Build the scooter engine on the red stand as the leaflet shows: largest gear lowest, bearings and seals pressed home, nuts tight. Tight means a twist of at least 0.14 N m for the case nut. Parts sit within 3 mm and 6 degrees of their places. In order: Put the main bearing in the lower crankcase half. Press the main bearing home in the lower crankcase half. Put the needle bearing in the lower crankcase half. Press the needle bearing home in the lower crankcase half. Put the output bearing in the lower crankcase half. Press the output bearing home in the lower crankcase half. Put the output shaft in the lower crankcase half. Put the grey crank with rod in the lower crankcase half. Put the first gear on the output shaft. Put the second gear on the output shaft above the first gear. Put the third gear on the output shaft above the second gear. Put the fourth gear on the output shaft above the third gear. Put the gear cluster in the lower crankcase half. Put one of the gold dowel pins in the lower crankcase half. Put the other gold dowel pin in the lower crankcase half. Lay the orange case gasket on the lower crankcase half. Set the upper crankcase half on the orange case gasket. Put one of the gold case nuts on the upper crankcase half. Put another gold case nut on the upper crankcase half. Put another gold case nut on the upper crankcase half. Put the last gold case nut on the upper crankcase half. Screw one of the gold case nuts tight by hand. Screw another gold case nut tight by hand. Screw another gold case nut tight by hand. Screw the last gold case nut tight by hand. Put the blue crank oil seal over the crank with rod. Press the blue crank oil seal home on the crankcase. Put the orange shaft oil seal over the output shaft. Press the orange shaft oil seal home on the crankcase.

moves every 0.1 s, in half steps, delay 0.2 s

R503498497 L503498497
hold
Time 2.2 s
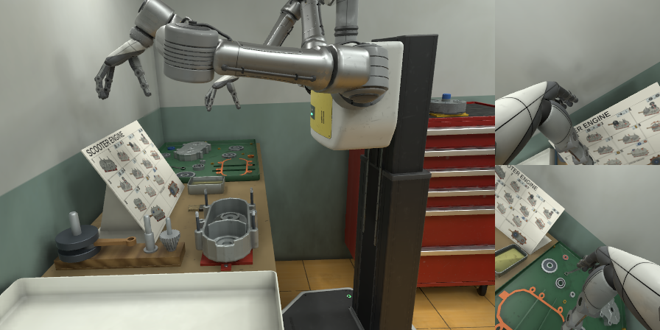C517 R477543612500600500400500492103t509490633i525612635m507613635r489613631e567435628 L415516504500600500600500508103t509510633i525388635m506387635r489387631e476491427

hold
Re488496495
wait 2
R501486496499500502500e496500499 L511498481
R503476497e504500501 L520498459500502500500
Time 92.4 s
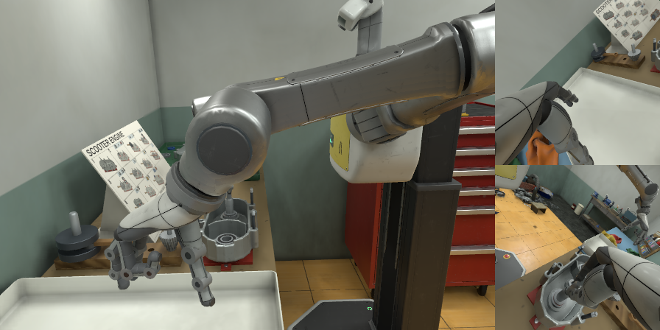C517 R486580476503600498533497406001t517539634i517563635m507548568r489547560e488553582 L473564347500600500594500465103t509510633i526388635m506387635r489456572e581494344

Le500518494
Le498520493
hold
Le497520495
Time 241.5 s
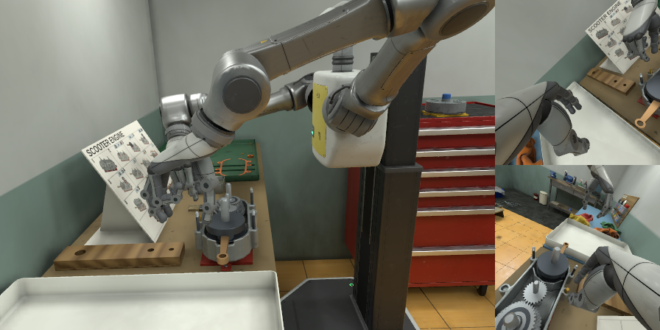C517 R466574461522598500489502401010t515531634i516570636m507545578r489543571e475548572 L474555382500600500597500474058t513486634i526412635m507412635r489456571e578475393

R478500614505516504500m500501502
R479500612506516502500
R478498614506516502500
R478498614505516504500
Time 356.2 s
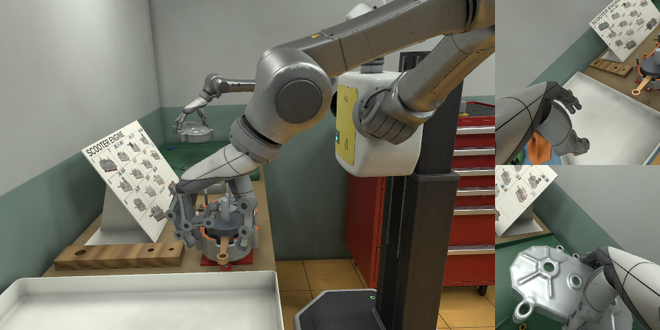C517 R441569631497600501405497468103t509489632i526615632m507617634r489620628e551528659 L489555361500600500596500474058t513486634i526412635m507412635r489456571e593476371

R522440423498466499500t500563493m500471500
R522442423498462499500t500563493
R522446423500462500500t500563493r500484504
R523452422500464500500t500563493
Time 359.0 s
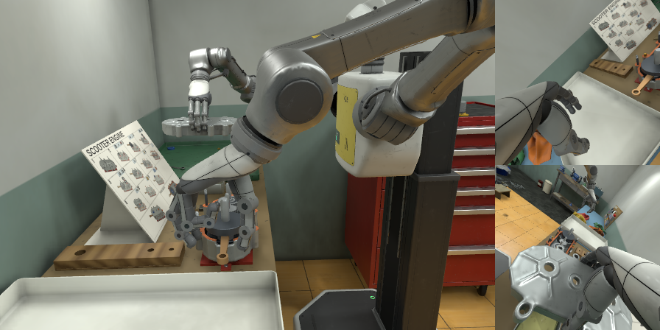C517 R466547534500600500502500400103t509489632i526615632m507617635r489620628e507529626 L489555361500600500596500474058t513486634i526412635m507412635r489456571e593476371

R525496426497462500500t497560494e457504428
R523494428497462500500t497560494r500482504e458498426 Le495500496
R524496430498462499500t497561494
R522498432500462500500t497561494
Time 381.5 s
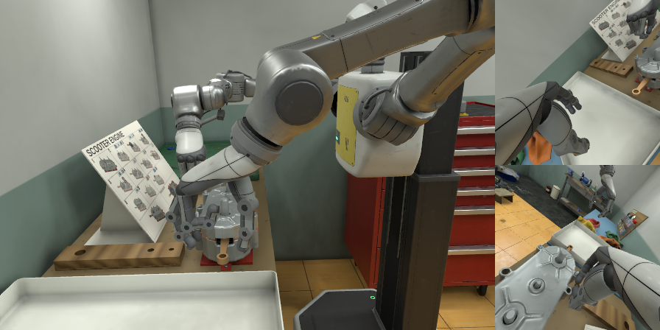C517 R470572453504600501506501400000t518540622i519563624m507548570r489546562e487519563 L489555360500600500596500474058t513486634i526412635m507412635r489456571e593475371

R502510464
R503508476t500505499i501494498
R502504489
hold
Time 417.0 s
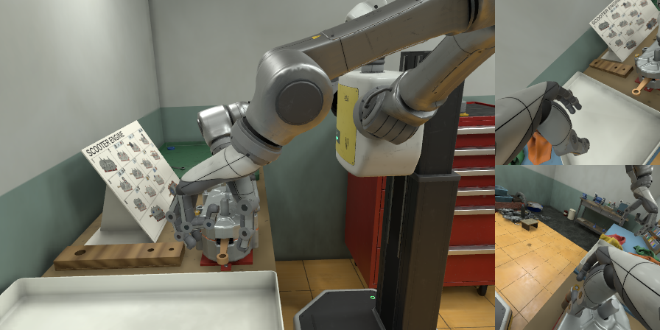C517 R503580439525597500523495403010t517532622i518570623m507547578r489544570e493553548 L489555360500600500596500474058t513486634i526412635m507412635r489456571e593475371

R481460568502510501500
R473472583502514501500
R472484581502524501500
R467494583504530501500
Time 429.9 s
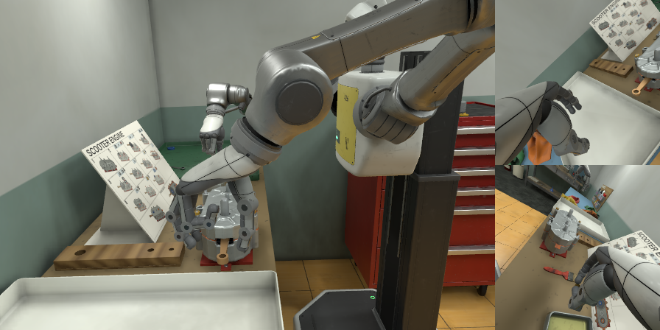C517 R476575527503600500476501403000t518540622i519563624m507548570r489546562e513551628 L489555361500600500596500474058t513486634i526412635m507412635r489456571e593475371

R550498400497472500500
R553498400497474500500
R554498401498474499500
R556498405498476499500
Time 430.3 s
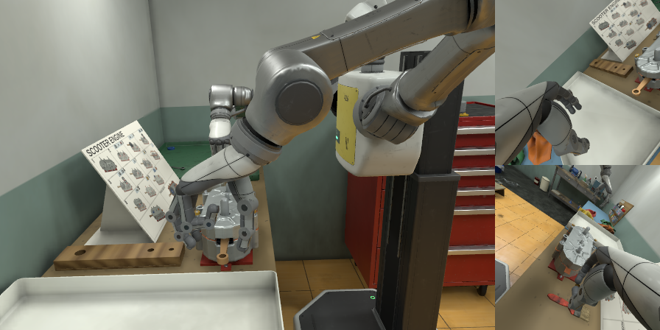C517 R485575508503600500493500400000t518540622i519563624m507548570r489546562e504553616 L489555361500600500596500474058t513486634i526412635m507412635r489456571e593475371

R552498413499478502500
R549498423499478502500
R541496435497480500500
R535498448498484499500
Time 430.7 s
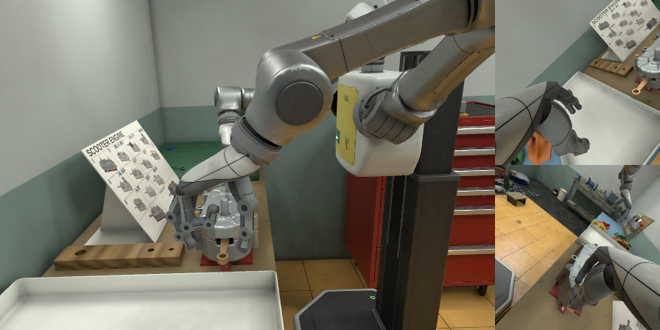C517 R495575488503600501511501401000t518540622i519563624m507548570r489546562e496553597 L489555360500600500596500474058t513486634i526412635m507412635r489456571e593475371

R527498460498488499500
R521498470499490502500
R514498483499494502500
R507498495
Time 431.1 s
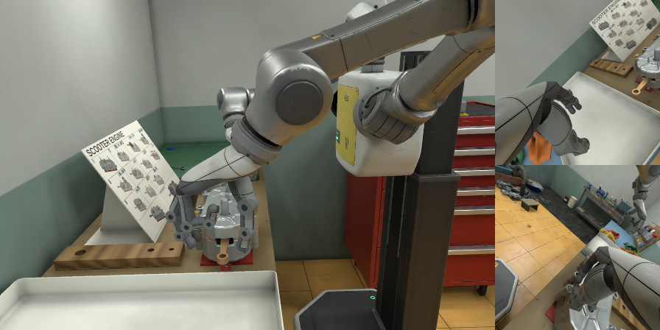C517 R502575476503600501523500403000t518540622i519563624m507548570r489546562e492553583 L489555360500600500596500474058t513486634i526412635m507412635r489456571e593475371

hold
hold
hold
hold
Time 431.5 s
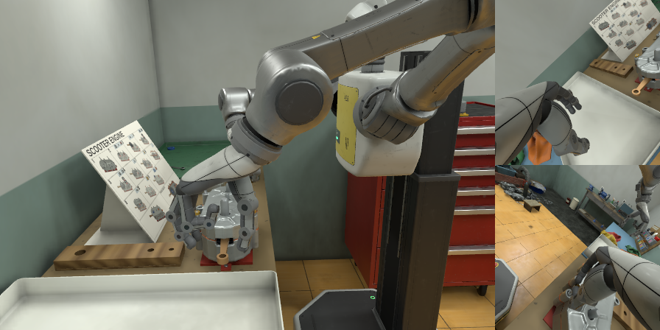C517 R503575476503600501523500403000t518540622i519563624m507548570r489546562e492553582 L489555361500600500596500474058t513486634i526412635m507412635r489456571e593475371

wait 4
R502498504
hold
hold
hold
R503508503
R502518504
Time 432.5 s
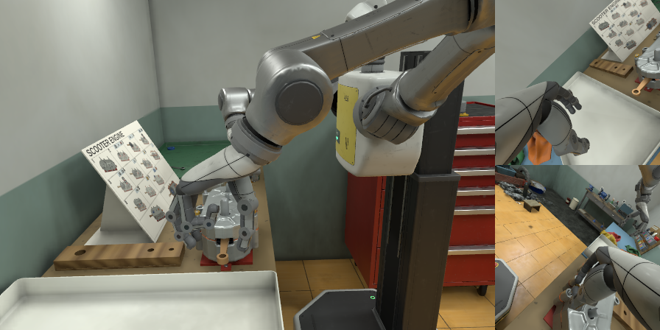C517 R503575476503600501523500403000t518540622i519563624m507548570r489546562e492553582 L489555361500600500596500474058t513486634i526412635m507412635r489456571e593475371

R502520504
R502514504
R503508503
hold
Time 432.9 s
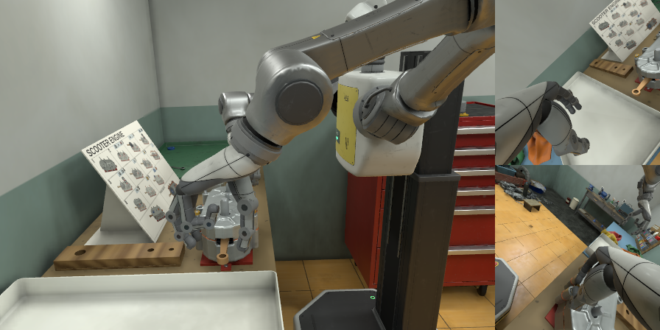C517 R503579476503600501523500403000t518540622i519563624m507548570r489546562e493555583 L489555361500600500596500474058t513486634i526412635m507412635r489456571e593475371

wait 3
R502500501
hold
R503500503
R503500503
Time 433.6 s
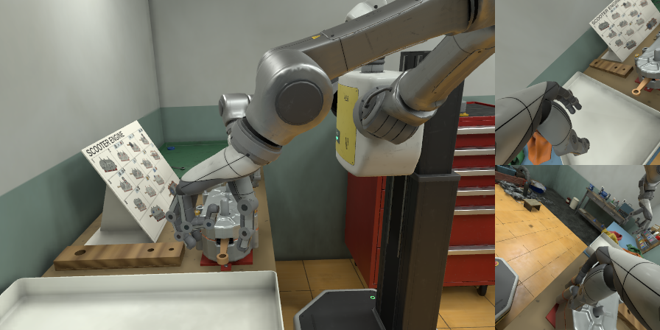C517 R503579476503600501523500403000t518540622i519563624m507548570r489546562e493556583 L489555361500600500596500474058t513486634i526412635m507412635r489456571e593475371

hold
R502502501
hold
hold
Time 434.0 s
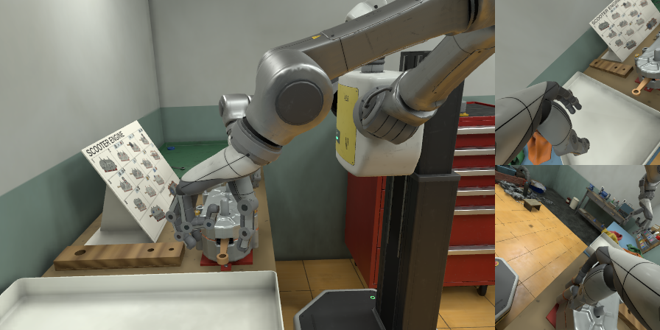C517 R503580476503600501523500403000t518540622i519563624m507548570r489546562e493556583 L489555360500600500596500474058t513486634i526412635m507412635r489456571e593475371

R502500501t500504499i500496498r500500501
Ri500497499m500500502r500500502
R503500503
Rm500500503r500499502
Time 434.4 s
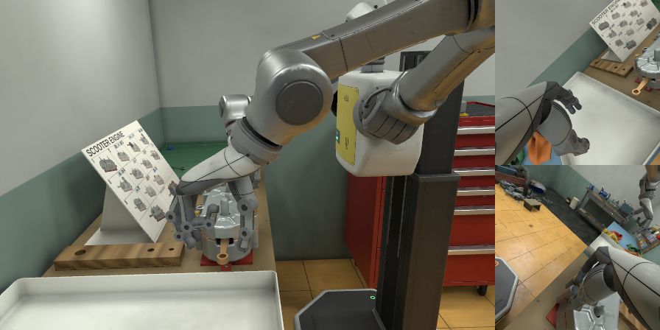C517 R503580476503600501523500403000t518540622i519563624m507548570r489546562e493556583 L489555361500600500596500474058t513486634i526412635m507412635r489456571e593475371

Rt500503499
hold
Rt500502499i500498499
Rt500501500i500500501m500500499r500501499
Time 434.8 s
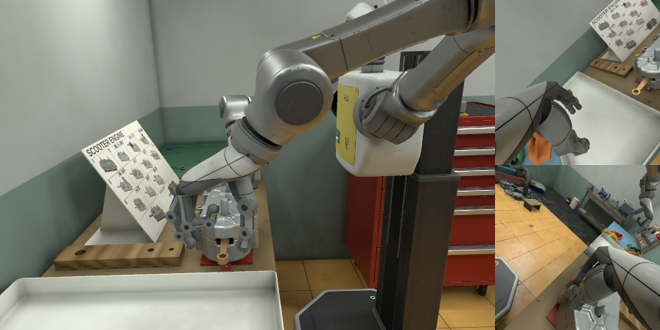C517 R503580476503600501523500403000t518540622i519563624m507548573r489545565e493556583 L489555361500600500596500474058t513486634i526412635m507412635r489456571e593475371

Rt500499500i500501500
hold
Rt499495500i499504499m500500502r500499503
Rt499493500i499506500m500499505r500498505
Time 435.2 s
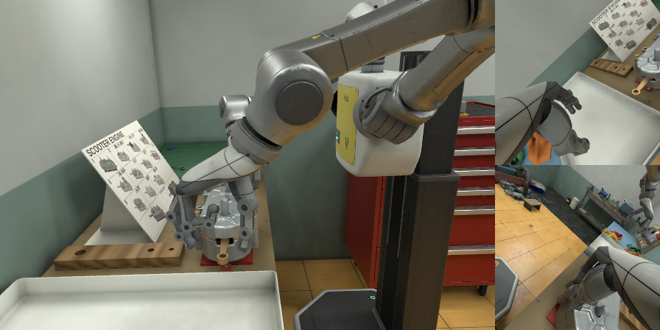C517 R503580476503600501523500403000t518540622i519563625m507548572r489545564e493556583 L489555361500600500596500474058t513486634i526412635m507412635r489456571e593475371

Ri499504500m500499506r500499505
Ri500502500m500499504r500499504
Rm500500502
Rm500501502
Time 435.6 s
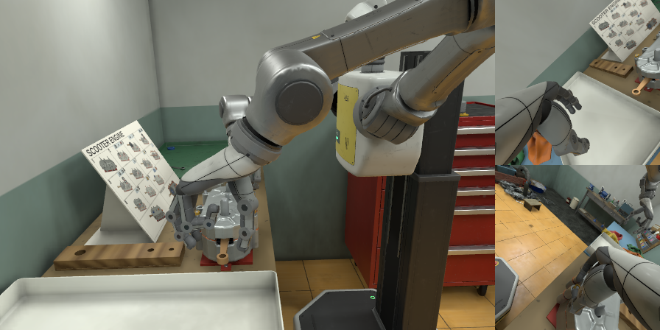C517 R503580476503600501523500403007t517534622i518569624m507547577r489544568e493556583 L489555360500600500596500474058t513486634i526412635m507412635r489456571e593475371

R502488504t500498500i500501500
R500468506
R492464525500504500500
R481476555500508500500
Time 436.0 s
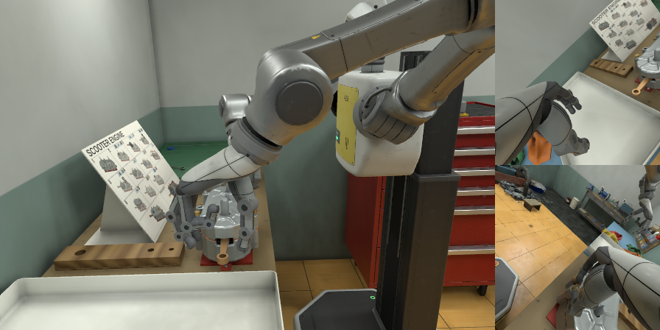C517 R503579476503600501523500403010t517532622i518570624m507547580r489543571e493556583 L489555361500600500596500474058t513486634i526412635m507412635r489456571e593475371

R473490583498510499500
R467498599498510499500
R463500606500510500500
R463500606502510501500
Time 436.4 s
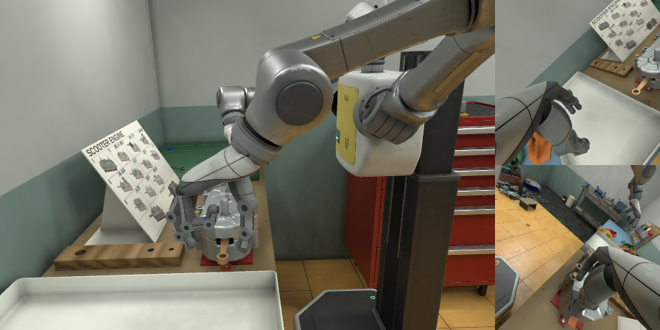C517 R497575491503600500517499401011t516531622i518570624m507547580r489543571e496553599 L489555361500600500596500474058t513486634i526412635m507412635r489456571e593475371

R463498606503510500500
R462498605501510498500
R462500605500510500500
R463500606500510500500
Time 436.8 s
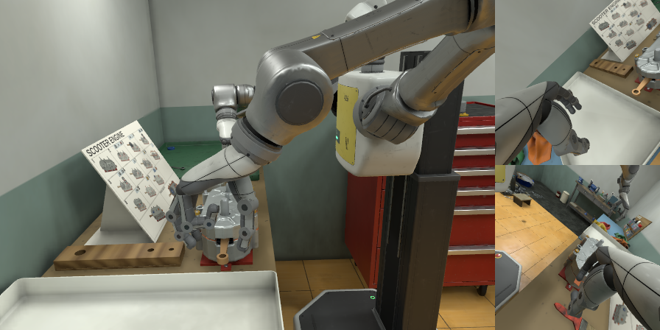C517 R489575513503600500510499400011t516531622i518570624m507547580r489543571e505551618 L489555360500600500596500474058t513486634i526412635m507412635r489456571e593475371

R468500607503510500500
R469498608503512500500
R472500608501512498500
R474500610500510500500
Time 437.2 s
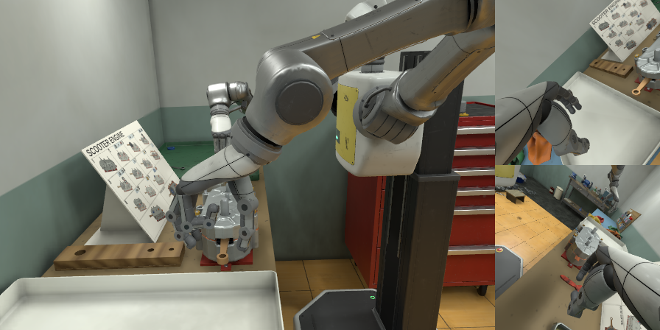C517 R482575536503600499502499400011t516531622i518570624m507547580r489543571e518548635 L489555361500600500596500474058t513486634i526412635m507412635r489456571e593475371

R479500609502510501500
R484498610502510501500
R489498610501510498500
R492500613501512498500
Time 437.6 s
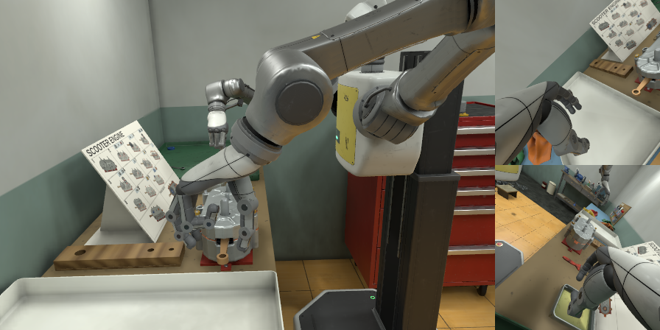C517 R477575559502600499494499400011t516531622i518570624m507547580r489543571e532544647 L489555361500600500596500474058t513486634i526412635m507412635r489456571e593475371

R497500614501512498500
R501500612500510500500
R505500610502510501500
R509500611503512500500
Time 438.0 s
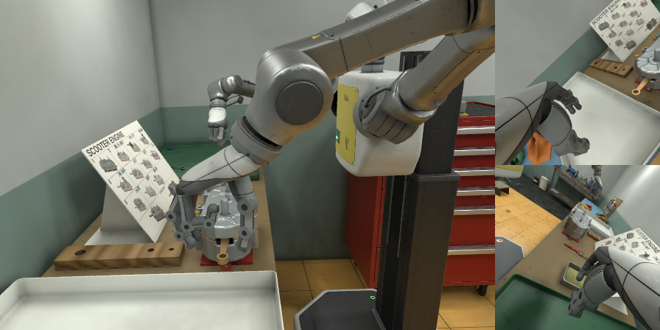C517 R476575582503600498486499401011t516531622i518570624m507547580r489543571e546539656 L489555361500600500596500474058t513486634i526412635m507412635r489456571e593475371

R515498611501512498500
R518498611501510498500
R522500609501510498500
R526500607501510498500
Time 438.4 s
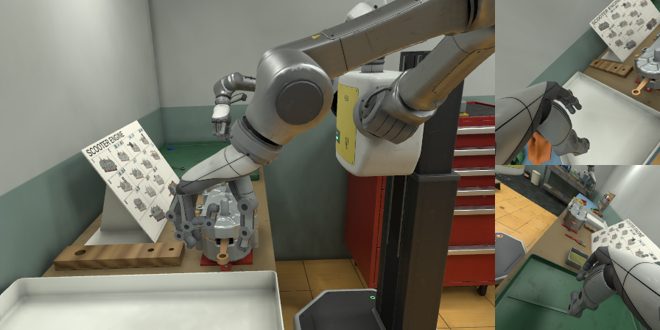C517 R478575602503600498479499402011t516531622i518570624m507547580r489543571e557533660 L489555361500600500596500474058t513486634i526412635m507412635r489456571e593475371

R529500607503510500500
R529500607503510500500e546454505
R529500607501510498500e538454502
R529498607500510500500
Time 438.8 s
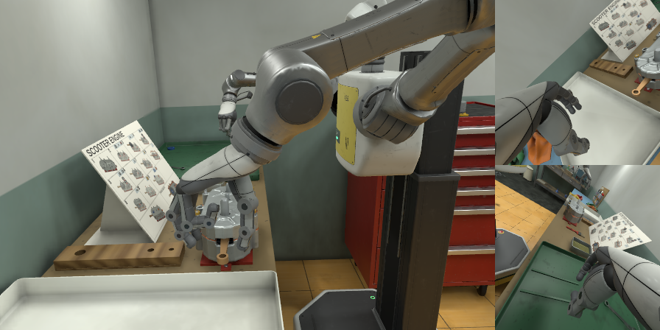C517 R484575628503600499471499404011t516531622i518570624m507547580r489543571e572522664 L489555361500600500596500474058t513486634i526412635m507412635r489456571e593475371

R529502607500514500500
R530510606501518498500
R530524600501518498500
R526544589501514498500
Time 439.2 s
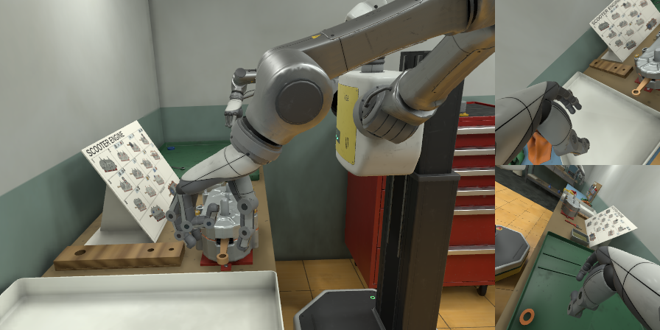C517 R489576651502600498461499408011t516531622i518570624m507547580r489543571e579514663 L489555361500600500596500474058t513486634i526412635m507412635r489456571e593475371

R520560568501510498500
R513570543503506500500
R509568523503504500500
R505558510503504500500e495530503
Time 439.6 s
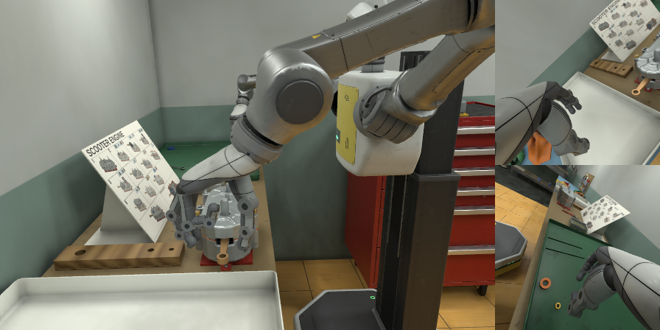C517 R493588666503600497454499411011t516531622i518570624m507547580r489543571e580519664 L489555361500600500596500474058t513486634i526412635m507412635r489456571e593475371

R503544503
R501530498500502500500
R503518497500502500500
hold
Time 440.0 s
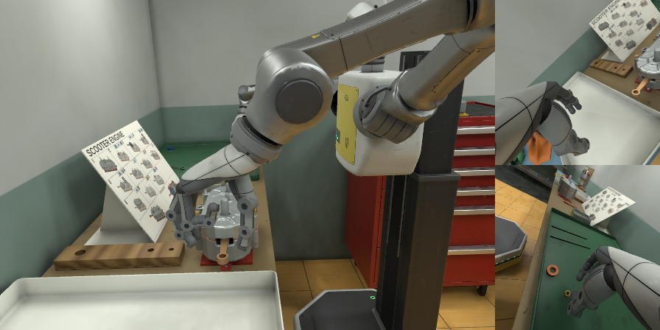C517 R494598667503600498452499412011t516531622i518570624m507547580r489543571e579525665 L489555361500600500596500474058t513486634i526412635m507412635r489456571e593475371

R503500500
hold
hold
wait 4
R501498498
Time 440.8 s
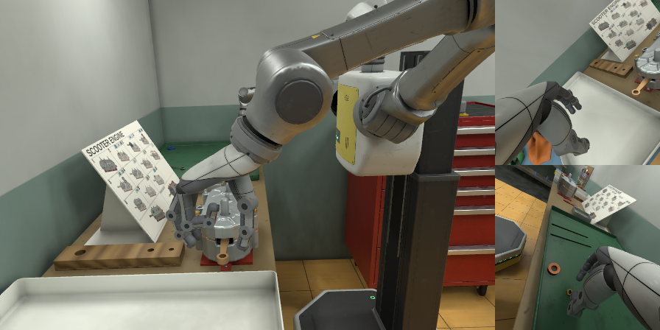C517 R494599667503600498451500413011t516531622i518570624m507547580r489543571e580525665 L489555361500600500596500474058t513486634i526412635m507412635r489456571e593475371

R503498497
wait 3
R501512498502496501500
R500526497502494501500
R501532498499494502500
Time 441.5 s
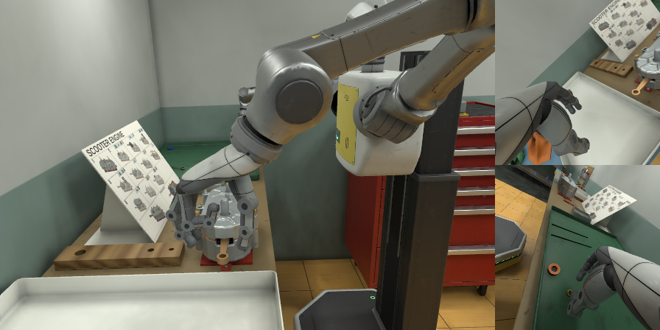C517 R494599667503600498452500412011t516531622i518570624m507547580r489543571e580525665 L489555361500600500596500474058t513486634i526412635m507412635r489456571e593475371

R502530501
R502524501
R501516498
hold
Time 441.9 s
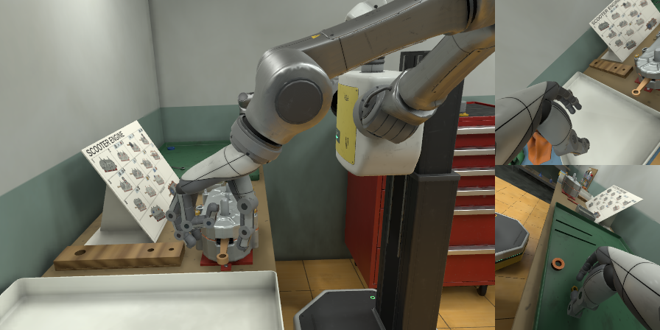C517 R494606667502600498455499411011t516531622i518570624m507547580r489543571e579530665 L489555361500600500596500474058t513486634i526412635m507412635r489456571e593475371

hold
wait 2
R501500498
Rt500504500i500496500
Rt501505500i501494500
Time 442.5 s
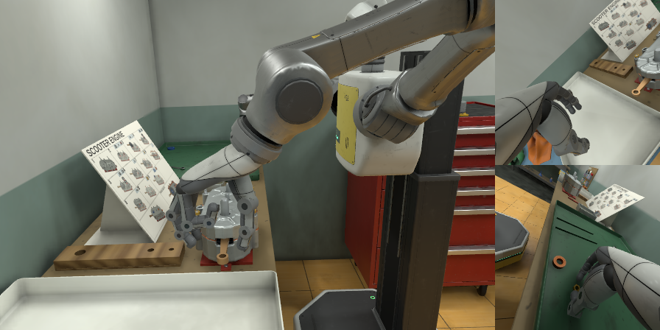C517 R494608667502600498455499411011t516531622i518570624m507547580r489543571e578532665 L489555361500600500596500474058t513486634i526412635m507412635r489456571e593475371

R503498500t501505500
Rt501505500i501494500
Rt501505500i500494500
Rt501505500i500494500
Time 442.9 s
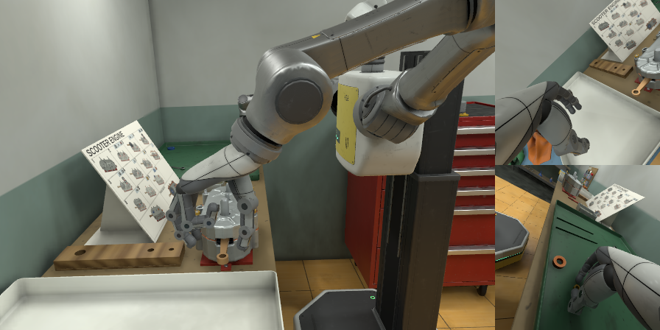C517 R494608667502600498455499411003t517536622i519565624m507547580r489543571e578532665 L489555361500600500596500474058t513486634i526412635m507412635r489456571e593475371

Rt500501500i500499499
Rt501504498i501496497m500500499
Rt501506498i501495497m500500496r500500497
R501500498
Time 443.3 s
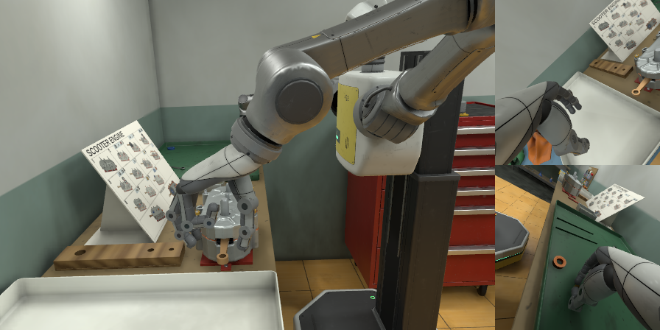C517 R494608667502600498455499411000t518539623i519561624m507547580r489543571e578532665 L489555361500600500596500474058t513486634i526412635m507412635r489456571e593475371

Rm500500497r500500497
Rm500500497r500500497
Rm500500497r500500497
R502502501
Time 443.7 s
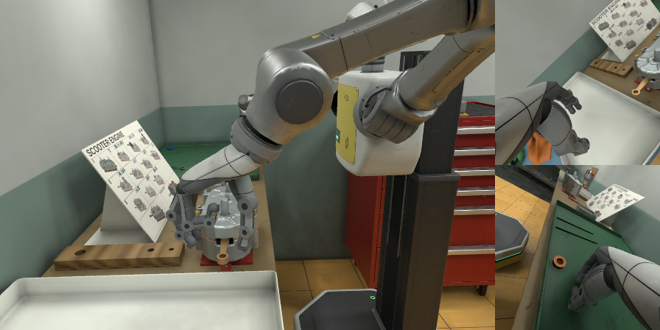C517 R494608667502600498455499411000t518539623i519561624m507547576r489543568e578532665 L489555361500600500596500474058t513486634i526412635m507412635r489456571e593475371

Rm500500497r500501497
R503500500
hold
Rm500501498r500502499
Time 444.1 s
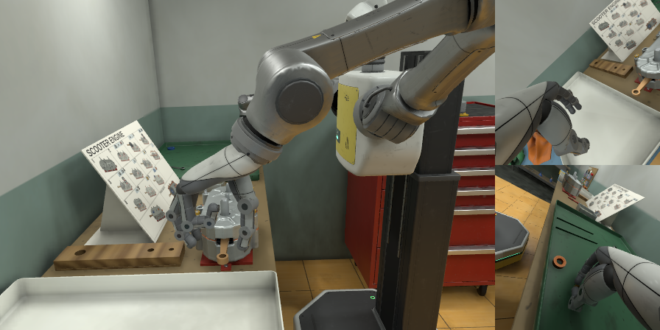C517 R494608667502600498455499411000t518539623i519561624m507547571r489544563e578532665 L489555361500600500596500474058t513486634i526412635m507412635r489456571e593475371

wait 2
R503492500
R501486498
R501482496
R499480489
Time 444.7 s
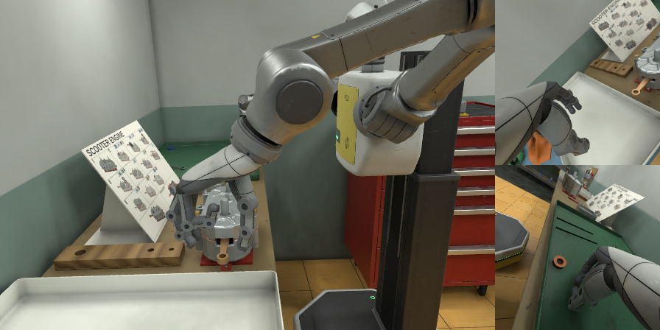C517 R494608667502600498455499411000t518539623i519561624m507548569r489546562e578532665 L489555361500600500596500474058t513486634i526412635m507412635r489456571e593475371

R498478475
R497474458
R496468438
R493460423
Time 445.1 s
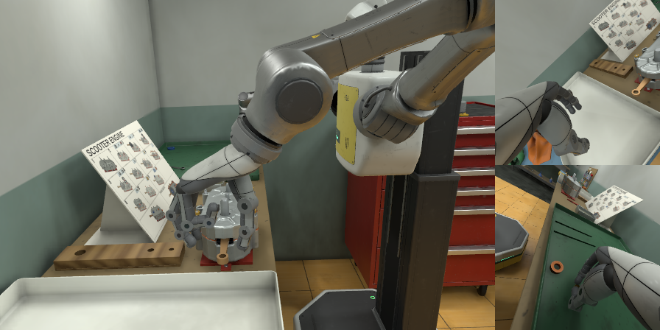C517 R493604664502600498455499411000t518539623i519561624m507548569r489546562e579529665 L489555361500600500596500474058t513486634i526412635m507412635r489456571e593475371

R491454410
R490448401500500500500
R490446399
R490446399e491468495
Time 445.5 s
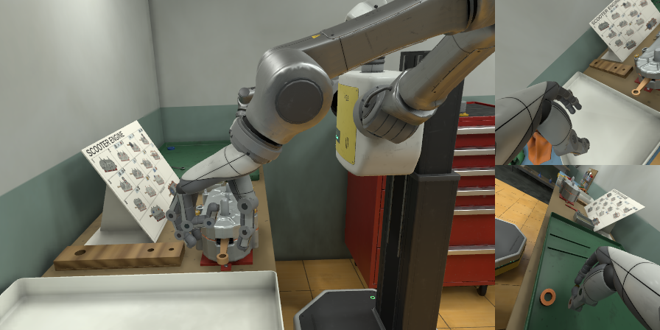C517 R491595646503600499455500411000t518539623i519561624m507548569r489546562e581518664 L489555361500600500596500474058t513486634i526412635m507412635r489456571e593475371

R489448397
R489450397t501506497
R486458395
R480462395
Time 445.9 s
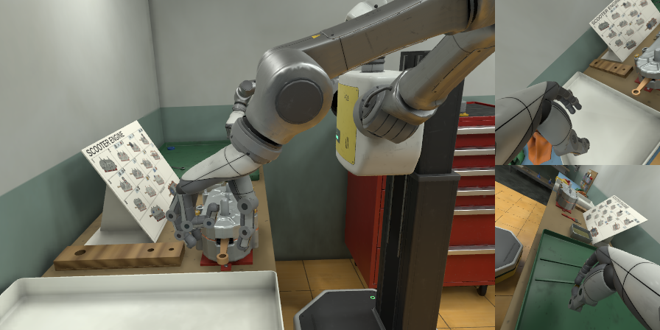C517 R489586628503600499455501411000t518539623i519561624m507548569r489546562e579514663 L489555361500600500596500474058t513486634i526412635m507412635r489456571e593475371

R477470392
R474476393499498502500
R470484392
R467490392
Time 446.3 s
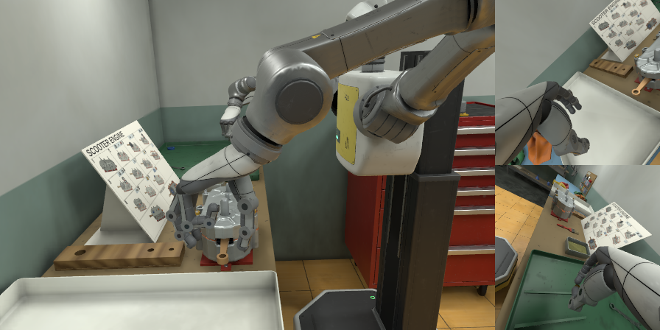C517 R484578602503600499455501411000t518539622i519562624m507548569r489546562e568524663 L489555361500600500596500474058t513486634i526412635m507412635r489456571e592475371

R467496392
R467498392
R468498393
R471498393
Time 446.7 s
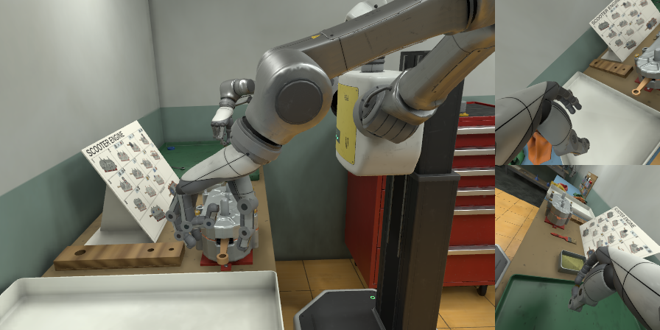C517 R477576580503600499455501411000t518539622i519562624m507548569r489546562e549538657 L489555361500600500596500474058t513486634i526412635m507412635r489456571e593475371

R477500390
R482500389
R485500389
R490500390
